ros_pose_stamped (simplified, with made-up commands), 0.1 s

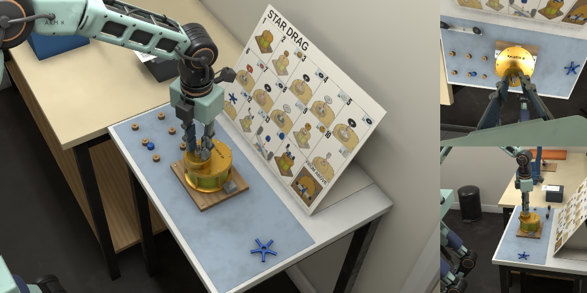R 553 -3 915, 1 1 -100, 33 -95 0, 28. Base. Camera 116 -679 1857, 38 52 -76, 81 -58 1
pose: {position: {x: 0.5532, y: -0.0028, z: 0.9148}, orientation: {x: -0.986, y: -0.165, z: -0.003, w: 0.002}}
gripper: {position: 0.0284}
base: {forward: 0.0000, left: 0.0000, turn_left: 0.000}

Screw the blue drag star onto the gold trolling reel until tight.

pose: {position: {x: 0.5532, y: -0.0028, z: 0.9218}, orientation: {x: -0.986, y: -0.166, z: -0.003, w: 0.002}}
base: {forward: 0.0000, left: -0.0001, turn_left: 0.000}
